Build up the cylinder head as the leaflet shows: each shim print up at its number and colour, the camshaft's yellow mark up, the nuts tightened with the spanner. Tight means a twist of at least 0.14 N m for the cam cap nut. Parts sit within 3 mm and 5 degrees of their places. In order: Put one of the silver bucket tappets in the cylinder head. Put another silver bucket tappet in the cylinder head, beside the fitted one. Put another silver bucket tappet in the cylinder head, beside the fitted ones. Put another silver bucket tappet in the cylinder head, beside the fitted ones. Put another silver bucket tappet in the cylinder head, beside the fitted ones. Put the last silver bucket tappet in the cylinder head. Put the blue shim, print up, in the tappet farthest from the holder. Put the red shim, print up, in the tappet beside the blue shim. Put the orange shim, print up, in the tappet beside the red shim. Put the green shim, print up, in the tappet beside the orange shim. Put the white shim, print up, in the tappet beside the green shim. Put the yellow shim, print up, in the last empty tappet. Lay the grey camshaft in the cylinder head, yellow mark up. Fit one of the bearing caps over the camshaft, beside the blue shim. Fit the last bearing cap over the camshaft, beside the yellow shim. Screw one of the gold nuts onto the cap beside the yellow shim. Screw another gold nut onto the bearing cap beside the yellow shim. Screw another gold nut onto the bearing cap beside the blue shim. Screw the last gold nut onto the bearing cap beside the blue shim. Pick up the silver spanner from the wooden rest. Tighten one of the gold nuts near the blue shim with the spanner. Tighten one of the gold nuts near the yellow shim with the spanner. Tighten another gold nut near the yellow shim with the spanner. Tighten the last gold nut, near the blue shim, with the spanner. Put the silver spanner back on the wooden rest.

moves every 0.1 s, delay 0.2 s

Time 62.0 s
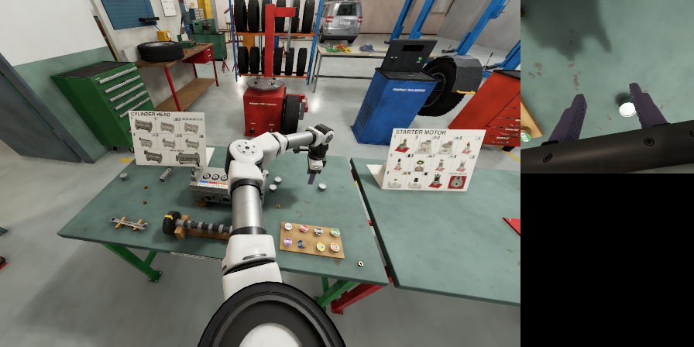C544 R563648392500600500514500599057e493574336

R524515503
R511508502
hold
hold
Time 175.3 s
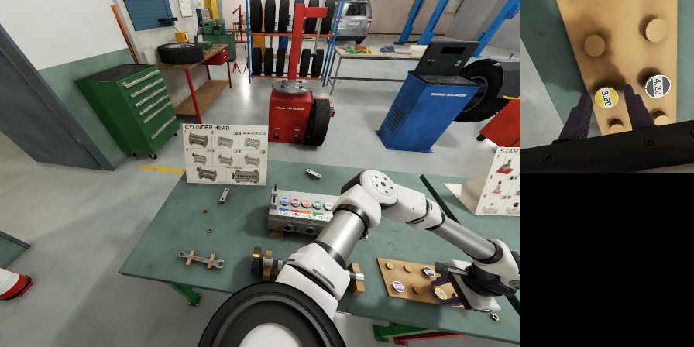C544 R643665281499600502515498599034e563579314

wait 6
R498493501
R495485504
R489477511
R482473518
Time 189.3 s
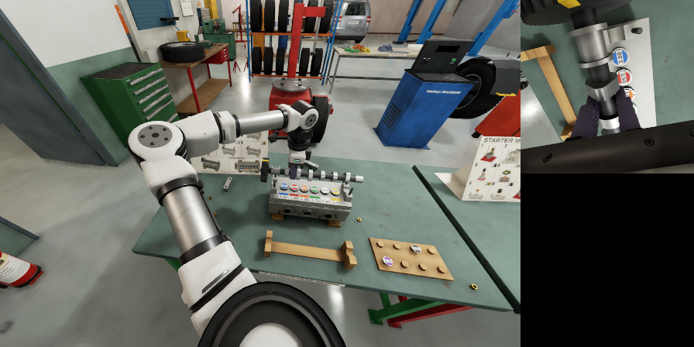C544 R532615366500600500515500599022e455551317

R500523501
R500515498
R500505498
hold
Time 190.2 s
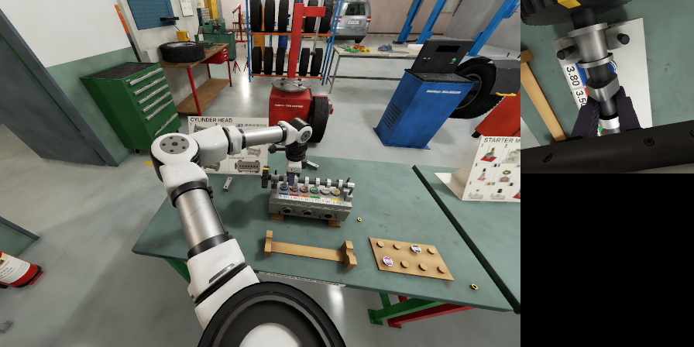C544 R533630371501600500515500599022e457559321

hold
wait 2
R500496501501500500500
R500498501501500501500
R501499501
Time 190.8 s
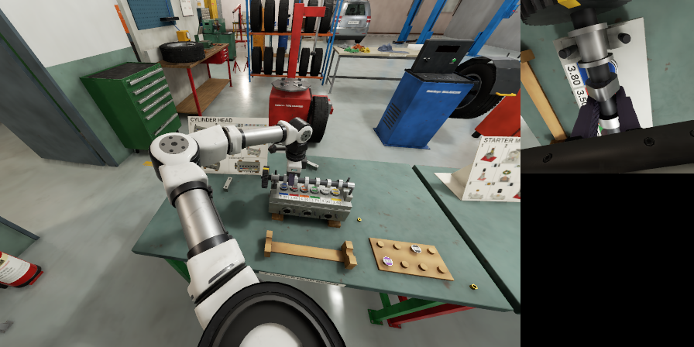C544 R533630371501600500515499599022e457559321

R501498500
R500498499
R499499499
R499500499
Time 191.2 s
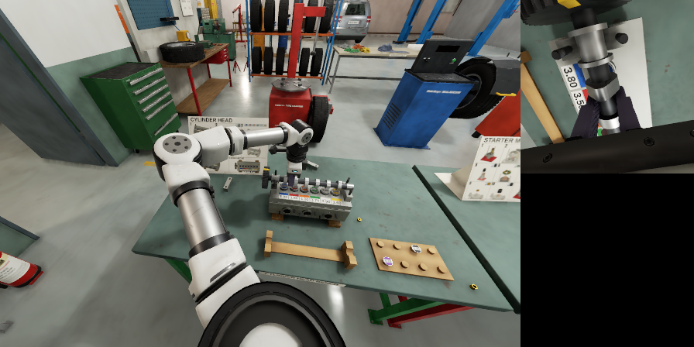C544 R533632371499600501515499599022e458560321

R500501499
R500500499
R500499499
hold
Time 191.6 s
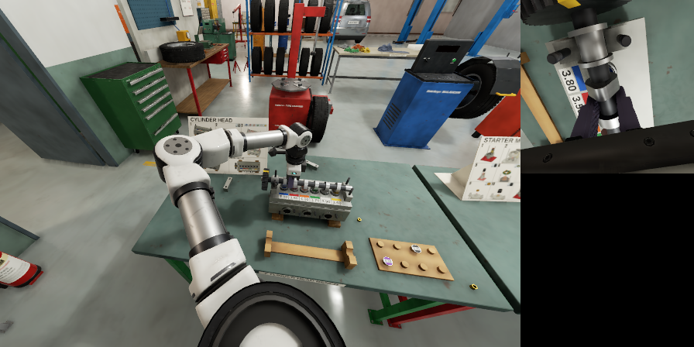C544 R533635371499600501515499599022e457561322

hold
hold
R500499499500500501523
hold
hold
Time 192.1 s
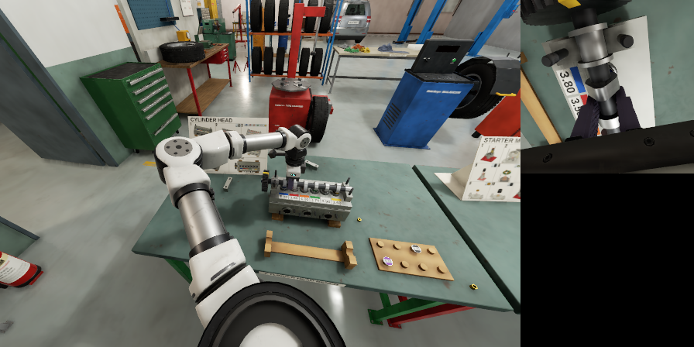C544 R533636371500600501515499599022e457562322

hold
hold
hold
hold
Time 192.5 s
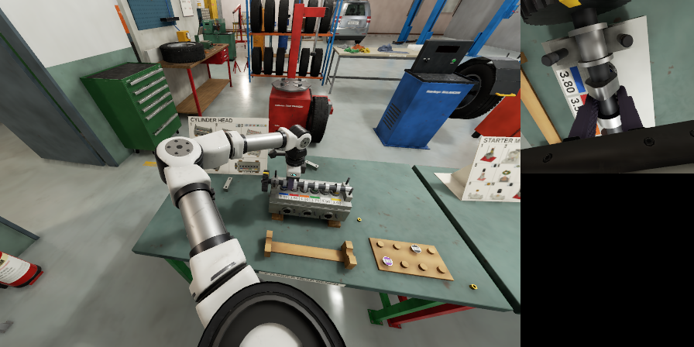C544 R533636372500600501515499599033e458562322

hold
hold
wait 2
R500501501
hold
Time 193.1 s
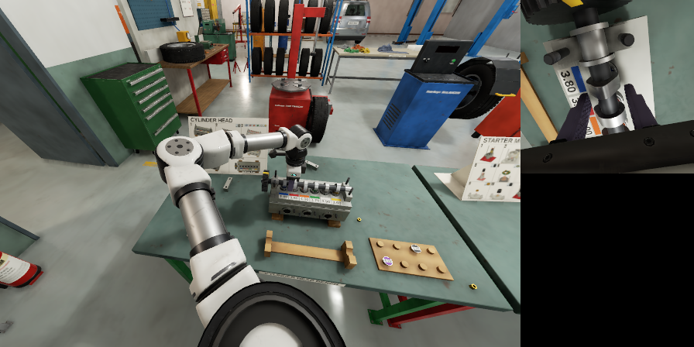C544 R533636371499600501515499599045e458562322

hold
hold
R498493501
R496485502500500500540
R489475504500500500540
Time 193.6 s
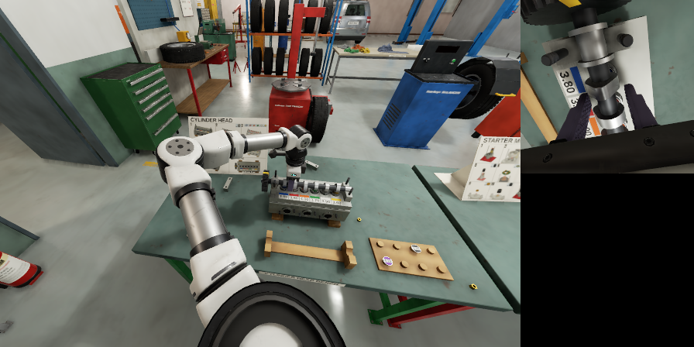C544 R533636372499600501515499599045e458562322

R482469507500501500540
R473467511500501500540
R465470514500501500535
R459477516500501500500
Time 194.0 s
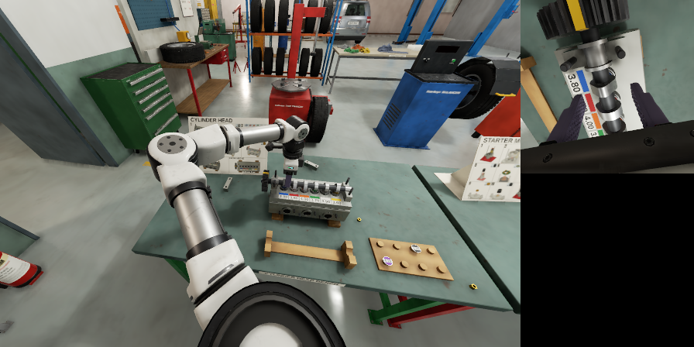C544 R529627373499600501515499599067e456558320

R455486518500502500500
R454497519
R454507518500502500500
R457518517
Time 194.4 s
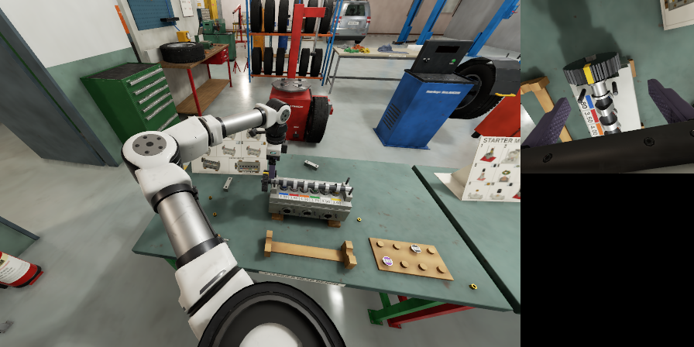C544 R510617381500600501518499598102e448556313

R459526516
R461532515500501500500
R462534515
R462535515501502501500
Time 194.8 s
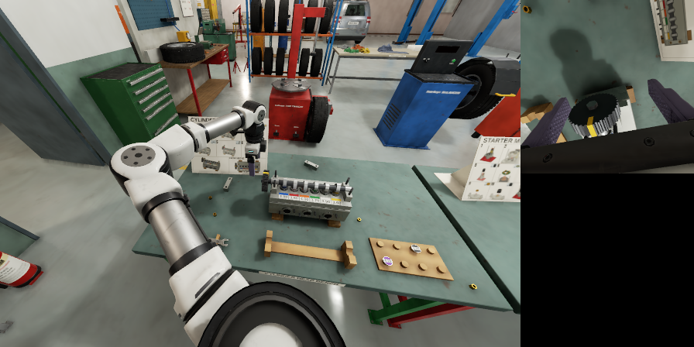C544 R495623388500600501519499598102e444560312

R462535515
R462535515501501500500
R463534515500501500500
R464534514
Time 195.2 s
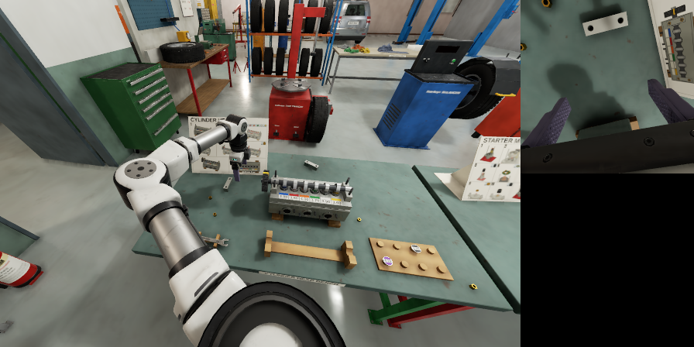C544 R479638394500600501521499598102e441569311

R468531513501501500500
R475526510501501500500
R483518507
R492510504
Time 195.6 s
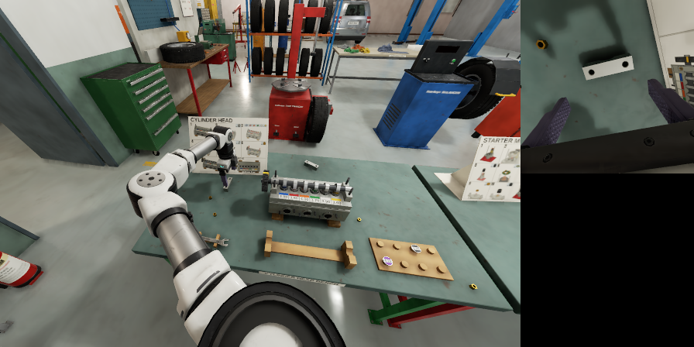C544 R463653400500600501523499597102e442580313

R497503502
hold
hold
R502504500500500501492
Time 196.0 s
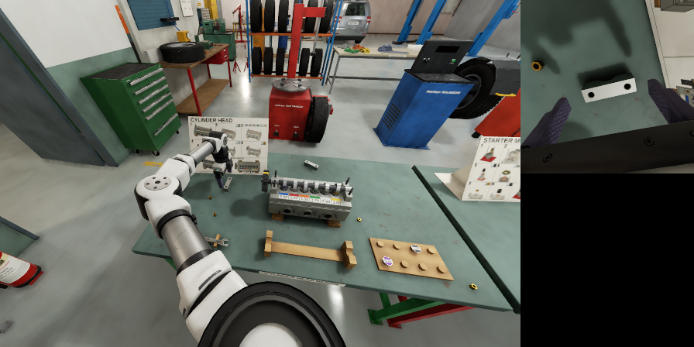C544 R459657402500600501523499597102e443582313

R503509499500499501500
R505513499
R503514500
R502514500500499500500
R501514500
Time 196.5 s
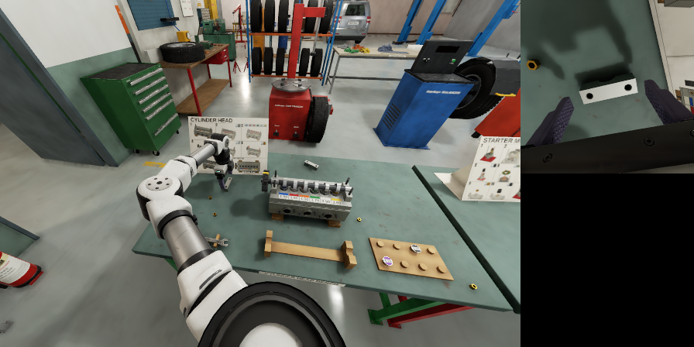C544 R461660402499600501522499597094e443583314

R501511500
R501508500
R500504500
hold
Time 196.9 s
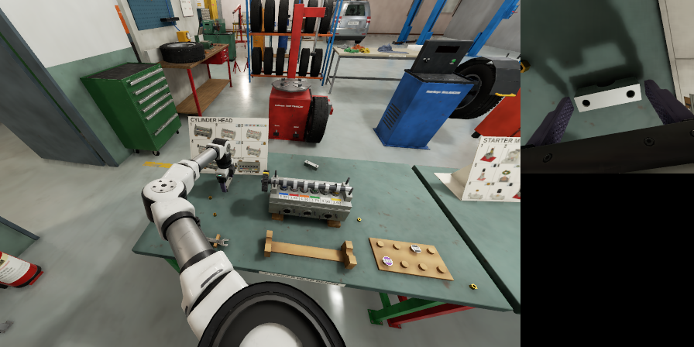C544 R461666402499600501521499598094e444586314

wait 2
R500500500500500500460
R500500500500500500460
R500500500500500500460
hold
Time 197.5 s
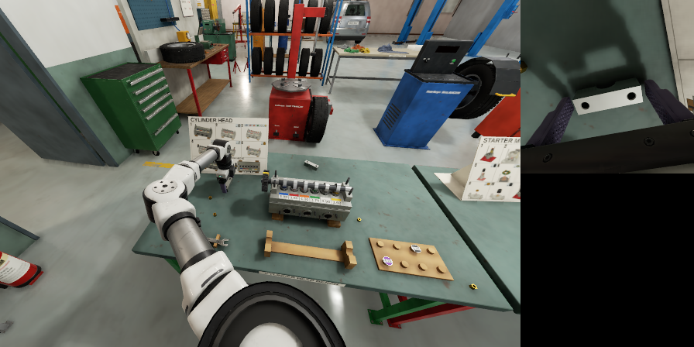C544 R461667402499600501521499598094e444586314

R500500500500500500460
R500500500500500500490
R500496500500500500490
R500490500500500500490
R502481499
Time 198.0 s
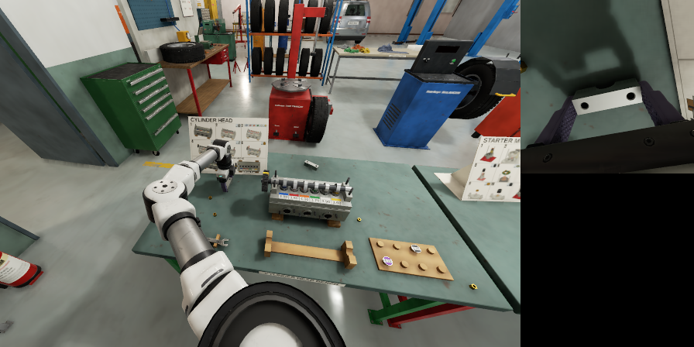C544 R461667402499600501521499598080e444586314

R506473497
R512467494
R520464491499499500500
R527463487
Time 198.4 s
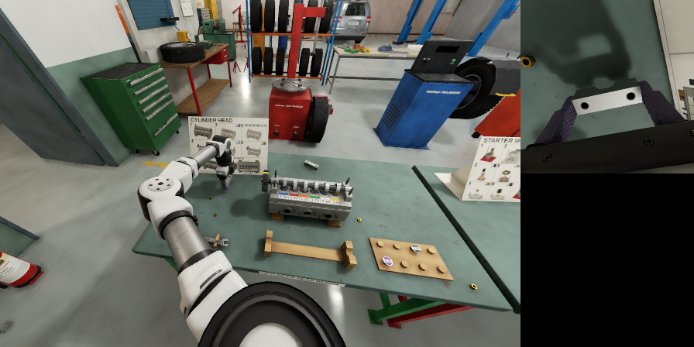C544 R463658401499600502521499598080e442580313

R533462485
R534461484500499500500
R534461483
R535461483499498500500
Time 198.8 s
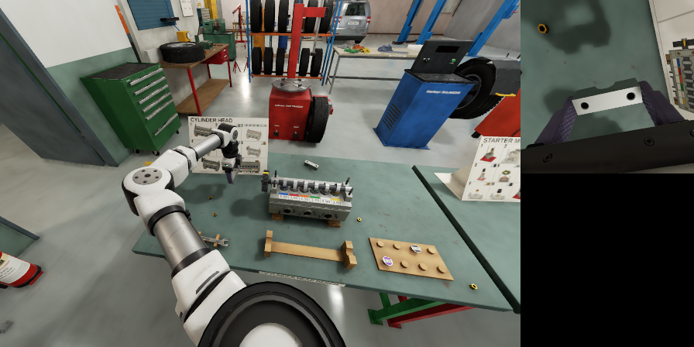C544 R474643395499600501521499598080e441570311

R535462483
R536462484500499499500
R535463484500499499500
R537468482
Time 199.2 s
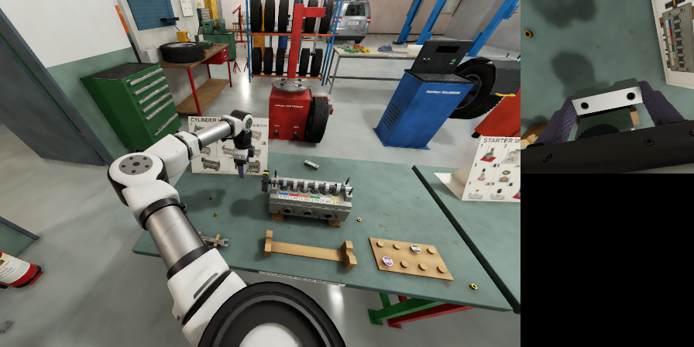C544 R487629389498600501518499598080e442563310

R540475481499499500500
R541486481499498500500
R540497481
R533505484500499500500
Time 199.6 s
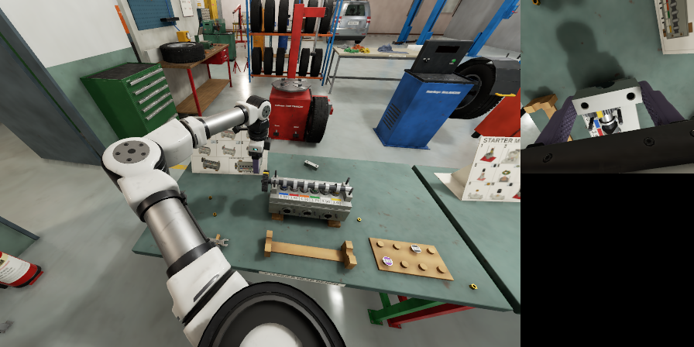C544 R502615382499600501517499599080e445555311

R524508488
R514507493
hold
R501501500
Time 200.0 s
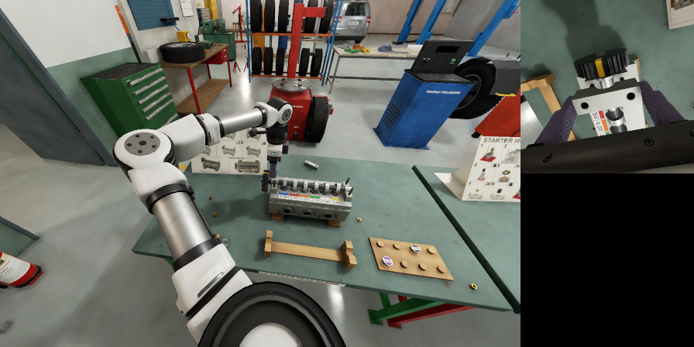C544 R516616375499600501515499599080e449553313

hold
hold
R500503500500499500500
R500505500
R500506500500499500500
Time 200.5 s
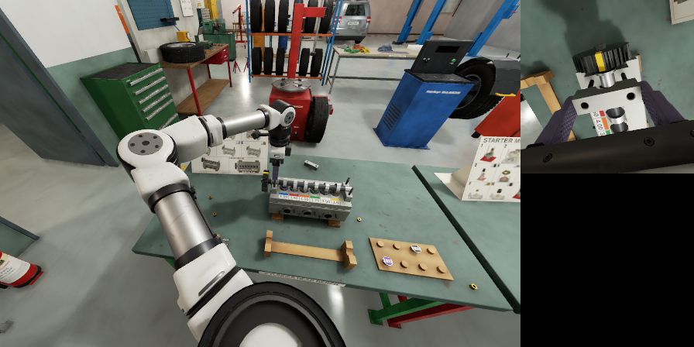C544 R518617374499600501515499599080e449554314

R500505501
R500505500
R500507500
R500509500
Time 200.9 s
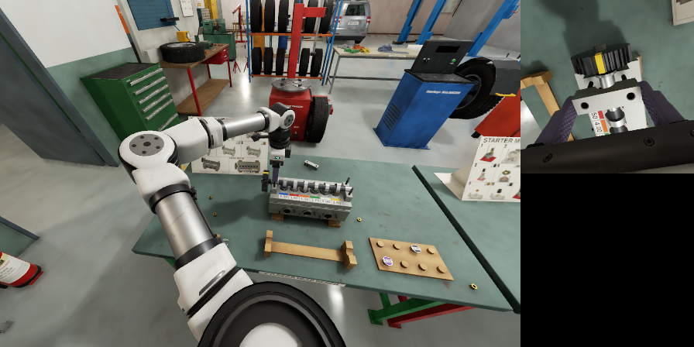C544 R518619374499600501514499599080e449554314

R500511500
R500513500
R500513500
R500512500
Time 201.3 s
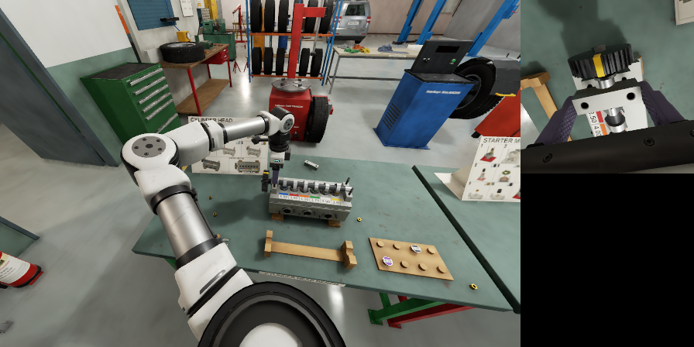C544 R518623374499600501514500599080e449556315

R500511500
R500509500
R500507500
hold
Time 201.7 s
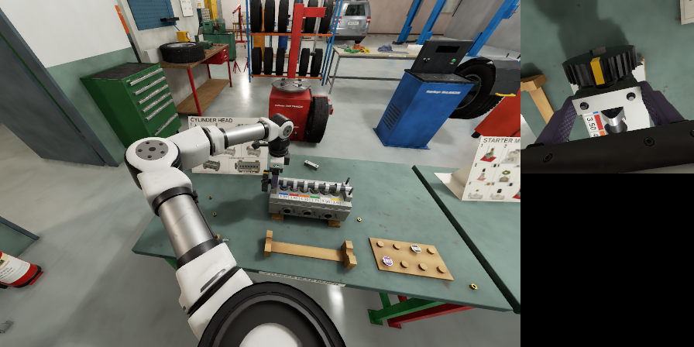C544 R518628374499600501514499599080e449559315

R500502500
hold
hold
R500502500499500500514
hold
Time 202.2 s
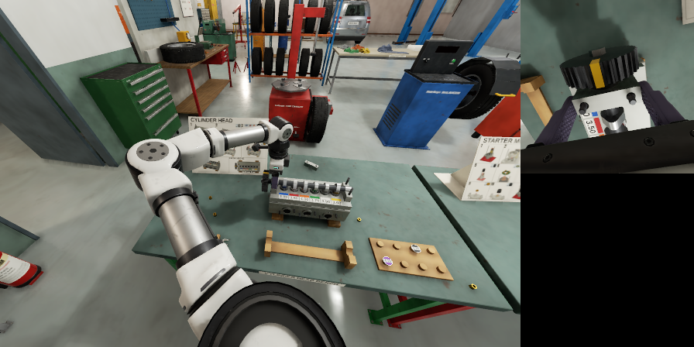C544 R518630374499600501514499599080e449559316

hold
hold
R500500500500500500500
hold
hold
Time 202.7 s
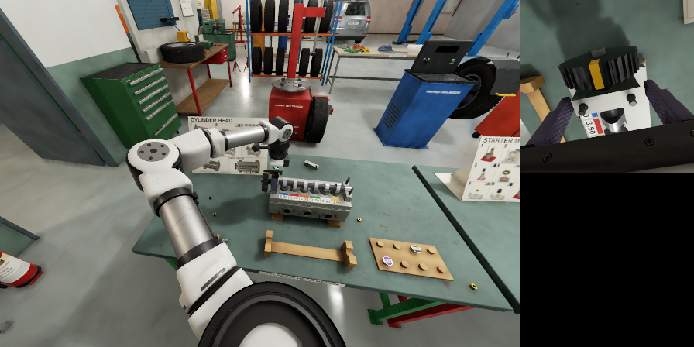C544 R518630374499600501514499599094e449560316

hold
R500493500
R501486501500499500506
R505479504500496500500
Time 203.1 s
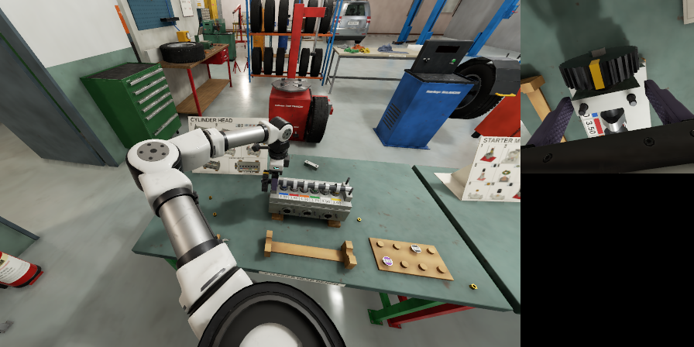C544 R518629374499600501514499599094e449559315

R511477508500493500500
R520480516500487500500
R528487523500480500500
R535497528500475500500
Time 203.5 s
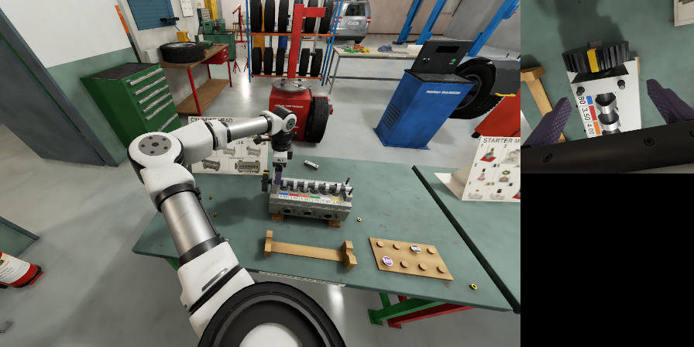C544 R522621378499600501503499600100e454555318

R538505530500473500500
R538513530500473500500
R536520529501474500500
R533528527501477501500
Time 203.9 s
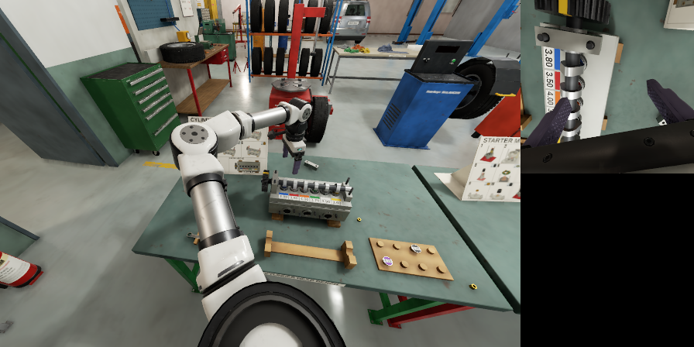C544 R537622389499600500466500594100e471557328

R530534524501479501500
R526539522501481500500
R524542520501483500500
R522544518501484500500
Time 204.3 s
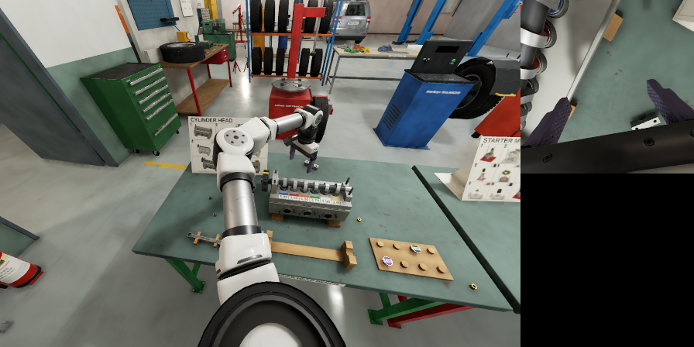C544 R549633398498600499441499581100e485563333

R520542516501486500500
R516535513501489500500
R512526510501492500500
R506515506501495500500
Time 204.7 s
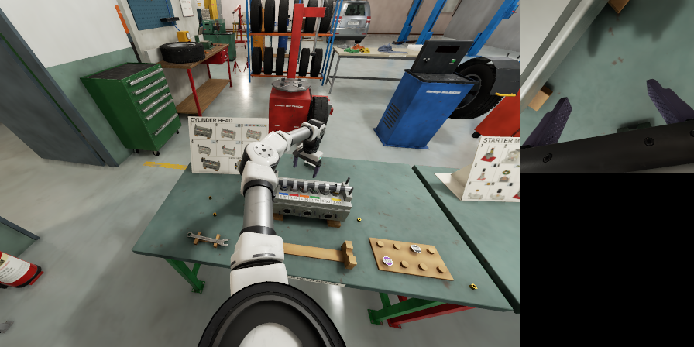C544 R559651406498600499424499565100e503577337

hold
hold
hold
B504499500
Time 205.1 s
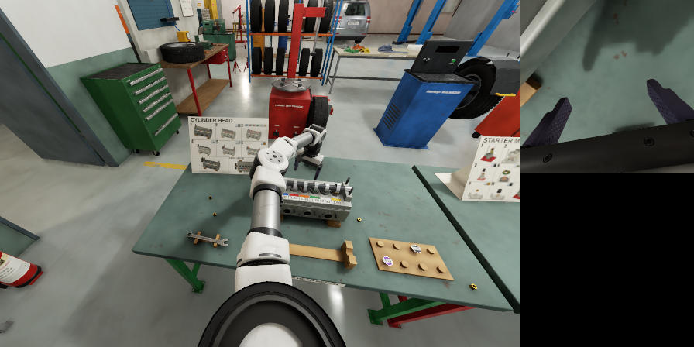C544 R560655407498600500421499561100e507580337

B515495500
B531490500
B545485500
R501504502499500500500 B552483499
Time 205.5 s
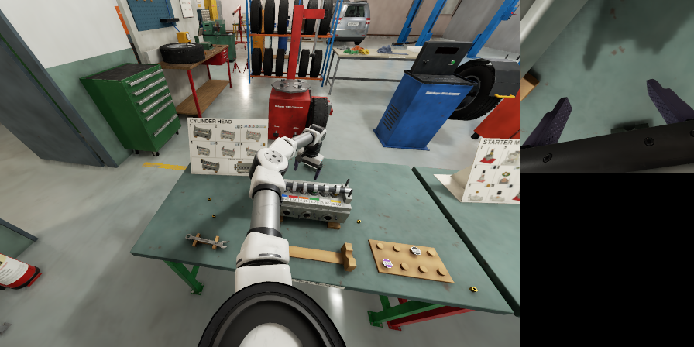C544 R560654408499600500421499561100e507580338

B552483499
R500499499 B546485499
B535489500
B519494500
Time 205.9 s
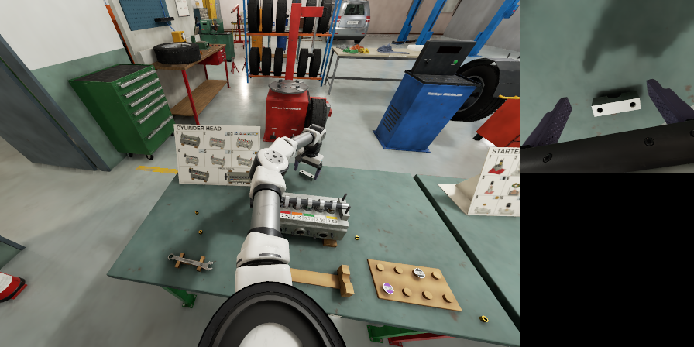C544 R560655407499600499421499561100e505580334

hold
hold
hold
hold
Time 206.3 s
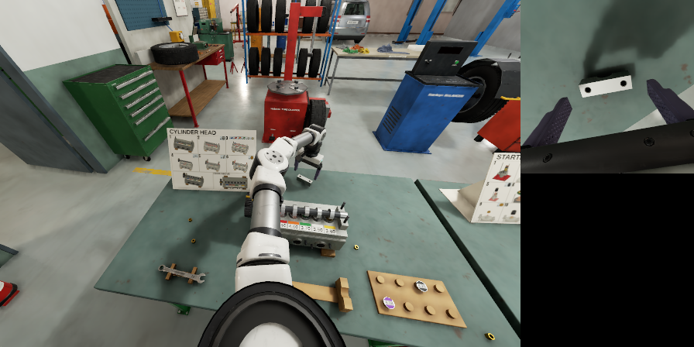C544 R560655407499600499421499561100e507580337

hold
hold
R500500500500500500494
R501506501500501500500
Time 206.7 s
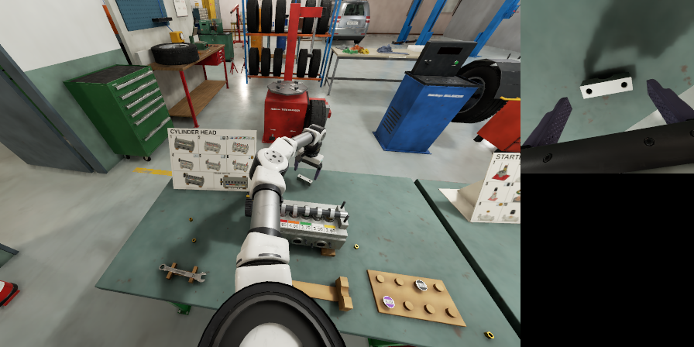C544 R560655407499600499421499561100e506580337

R502512501501502500500
R503516501
R503518501501501500500
R502518501
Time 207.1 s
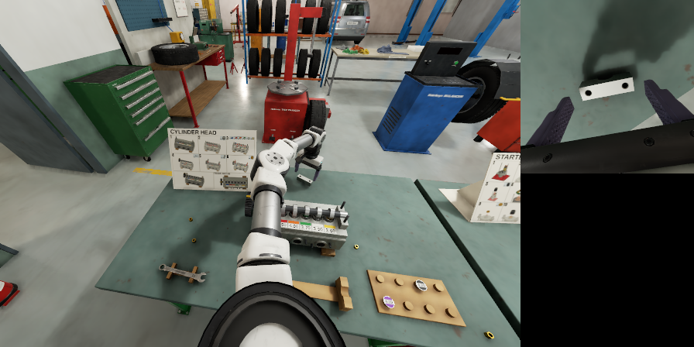C544 R561658408499600500422499563094e507581336

R501516501500501500500
R500513500
R501510499
hold
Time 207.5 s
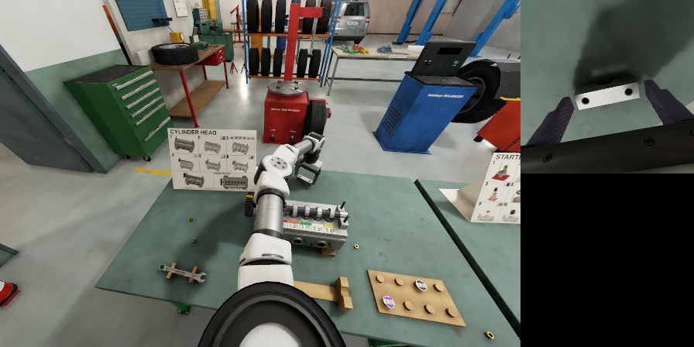C544 R561666408499600500423499564094e510587336

R500501501
hold
hold
hold
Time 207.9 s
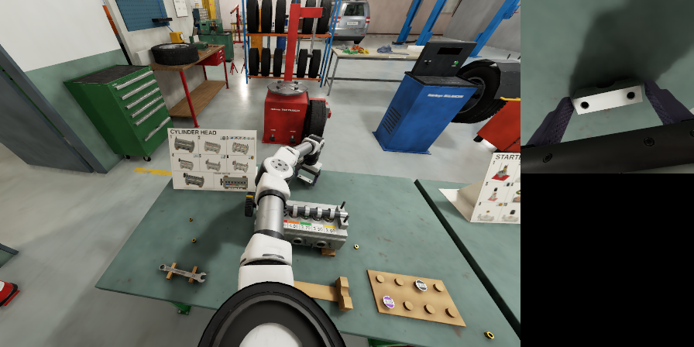C544 R561667408499600500423499564094e510587336

hold
R500500499
hold
R499500499
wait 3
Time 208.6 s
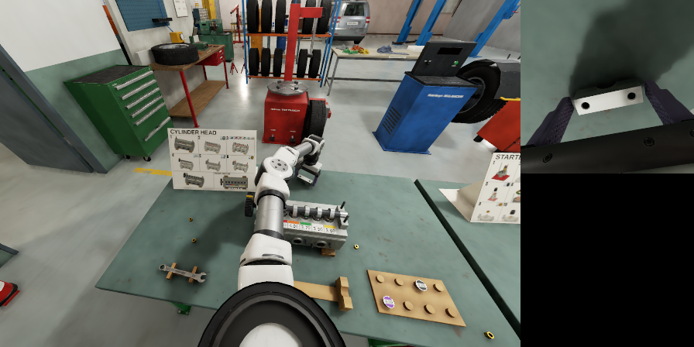C544 R561667408499600500423499564094e510587336

R501500500500500500460
R500500500500500500460
R500500500500500500460
hold
hold
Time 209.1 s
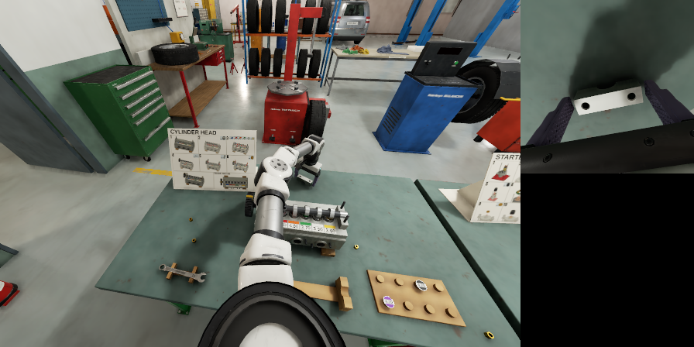C544 R561667408499600501423499564094e510587336

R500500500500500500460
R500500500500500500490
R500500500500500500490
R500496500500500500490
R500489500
